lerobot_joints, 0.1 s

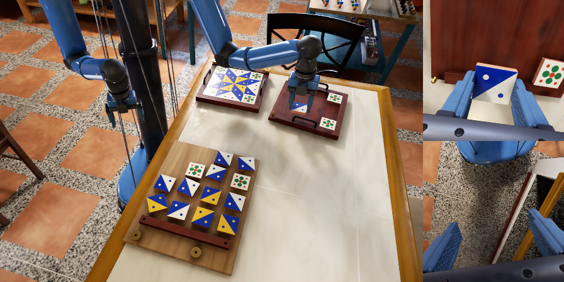R joints -32 -10 125 0 -115 32, 312 -68 1022, 0 0 -100, 0 100 0, 94. L joints 42 23 97 1 -114 -77, 446 546 1095, 9 7 -99, 56 82 11, 51. Torso joints 845. Base. Camera 1154 64 1793, -65 15 -74, 21 98 1
{"right_j1.pos": -32.4, "right_j2.pos": -10.4, "right_j3.pos": 125.4, "right_j4.pos": 0.0, "right_j5.pos": -114.9, "right_j6.pos": 32.4, "right_grip.pos": 100, "left_j1.pos": 42.4, "left_j2.pos": 22.9, "left_j3.pos": 97.4, "left_j4.pos": 0.6, "left_j5.pos": -113.9, "left_j6.pos": -76.8, "left_grip.pos": 54, "t1.pos": 844.8, "forward.pos": 0.0, "left.pos": 0.0, "turn_left.pos": 0.0}

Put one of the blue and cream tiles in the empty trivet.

{"right_j1.pos": -32.5, "right_j2.pos": -10.4, "right_j3.pos": 125.3, "right_j4.pos": 0.0, "right_j5.pos": -114.9, "right_j6.pos": 32.4, "right_grip.pos": 100, "left_j1.pos": 47.3, "left_j2.pos": 29.3, "left_j3.pos": 86.7, "left_j4.pos": 0.2, "left_j5.pos": -113.6, "left_j6.pos": -82.9, "left_grip.pos": 48, "t1.pos": 844.8, "forward.pos": -0.1, "left.pos": 0.1, "turn_left.pos": 0.0}
